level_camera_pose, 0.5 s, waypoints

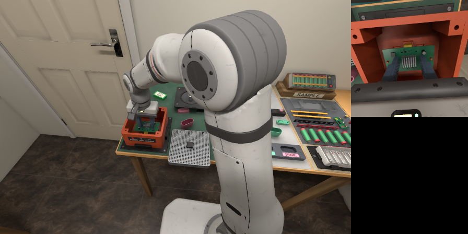R -124 524 429, 0 100 0, -99 0 11, 42. Base. Head 8 48. Camera 579, 0 74 67, 100 0 0
R469631357500600500401500511042 B500500500 E500500

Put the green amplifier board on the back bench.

R469631357500600500401500511025
